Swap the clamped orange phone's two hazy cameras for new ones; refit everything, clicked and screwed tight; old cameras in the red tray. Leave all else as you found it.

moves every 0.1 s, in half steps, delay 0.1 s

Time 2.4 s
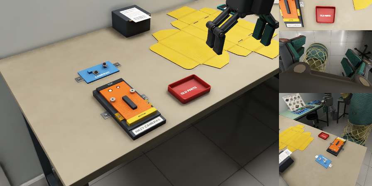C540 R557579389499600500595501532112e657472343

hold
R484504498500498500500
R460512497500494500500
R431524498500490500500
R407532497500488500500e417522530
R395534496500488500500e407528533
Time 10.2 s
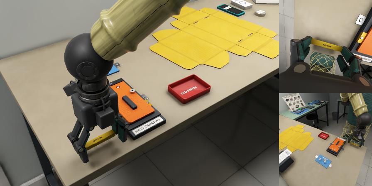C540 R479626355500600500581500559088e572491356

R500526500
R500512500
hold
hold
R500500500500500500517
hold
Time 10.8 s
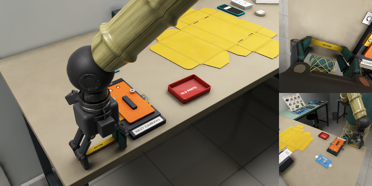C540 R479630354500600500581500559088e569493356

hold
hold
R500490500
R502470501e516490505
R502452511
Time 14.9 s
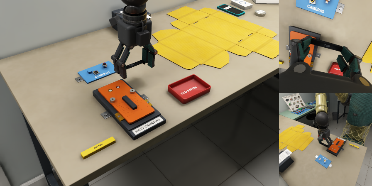C540 R498616421499600500581501558088e598503385

R549532538e530512520
R530542523e512518517
R512548511e496520512
R502544501e488518509
R498532499e490514507
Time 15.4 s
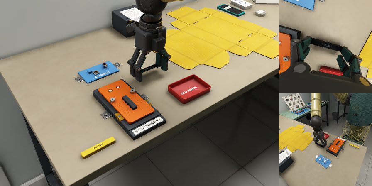C540 R509626430500600500581500558088e605507390

R498518499
R501506498
hold
hold
R500502500500500500510
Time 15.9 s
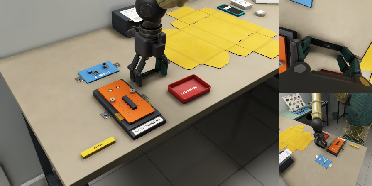C540 R509630430500600500581500558088e604509391

hold
hold
hold
R498496499
R498482499
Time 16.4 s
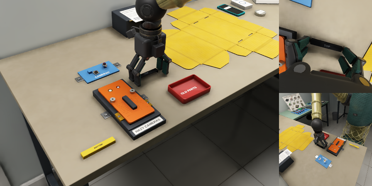C540 R509631430500600500581500558098e604509391

R500466500
R501454498
R501452498
R498456499
R498462499e512490497
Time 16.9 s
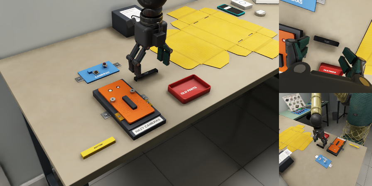C540 R509622430500600500581500558098e606505389

R500478500e510498500
Re503502502
hold
hold
R485498481500512500460
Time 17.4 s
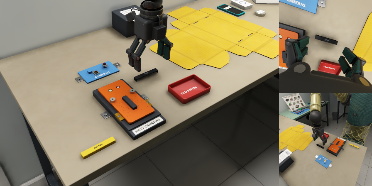C540 R509617430500600500581500558098e608503388

R469496461500526500460
R455496443500536500460
R446494432500544500460
R443494426500548500465
R441494425500548500500e438476446
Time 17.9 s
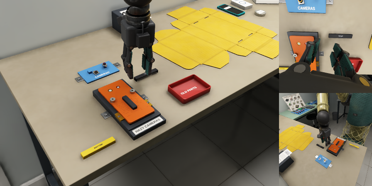C540 R499616417500600500595500531032e597498380

R443492426500548500500e441478445
R448496430500546500500e441482445
R458510446500536500500
R471528463500526500500
R485534484
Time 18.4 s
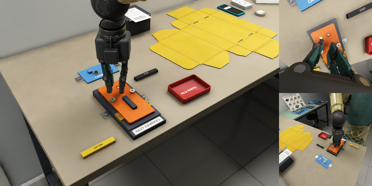C540 R485616400500600500600500493021e580493365

R496530495
R501518498
hold
hold
R500498500
hold
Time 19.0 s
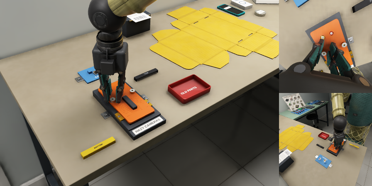C540 R484622398500600500599500488021e576495364

hold
R500500500500502500488
hold
R500500500500500500500
hold
R498498499500490500500
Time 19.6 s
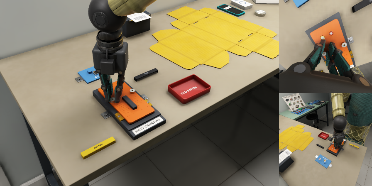C540 R484622398500600500599500487014e576495364

R496498499500474500494
R491500498500448500500e517518533
R487500498499418502500e525530549
R486500495499400502500e529536555
R486500492499396502500e527540553
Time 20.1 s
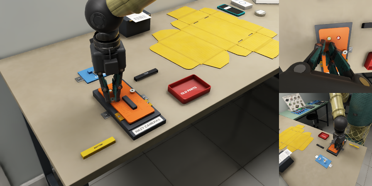C540 R482622397500600500594499535014e579499370

R488500489497396500500e526540552
R490500487497396500500e525540549
R492500487497394500500e525542547
R496500485497396500500e524540541
R499498484497396500500e525538539
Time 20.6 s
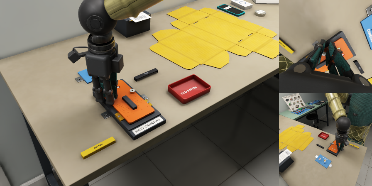C540 R479622395501600501530499595014e585509383

R502498484497396500500e524538538
R504498485497396500500e525538537
R507498488497396500500e525538534
R508498489498396499500e526538532
R512498491498396499500e524536531
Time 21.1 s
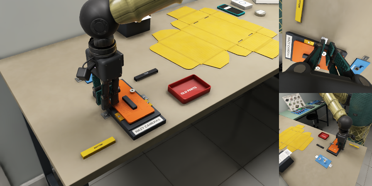C540 R480622390500600501429499570014e591519392

R512498494498396499500e525536529
R512498497498396499500e524536528
R513498500498396499500e523536525
R513498502500396500500e523532523
R509498504500418500500e517526518
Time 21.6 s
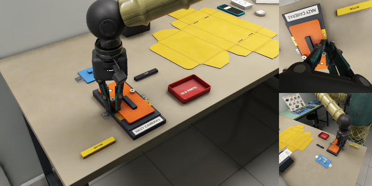C540 R484622389500600500402500479014e598528400

R503498502500460500500
hold
hold
R496500499500518500510
R491500498500540500507
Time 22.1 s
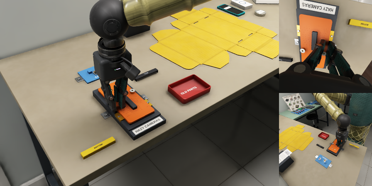C540 R485622390500600500412500453014e601532403

R488500496500568500500e482478484
R488500496500594500500e479472479
R486498499500604500500e477466475
R485498504500604500500e475466473
R485500506503604500500e476466472
